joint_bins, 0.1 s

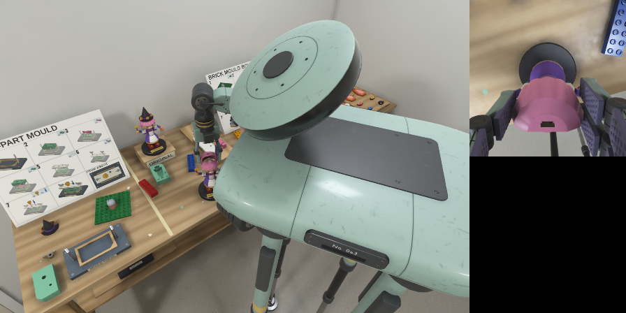R joints 115 107 -56 134 -53 100 76, 432 -183 174, 0 0 -100, -75 -66 0, 59. Torso joints 610. Base. Camera 49 451 840, 30 -68 -67, -92 -40 -1

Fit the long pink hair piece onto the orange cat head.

128 127 127 129 127 127 128 115 128 128 128 128
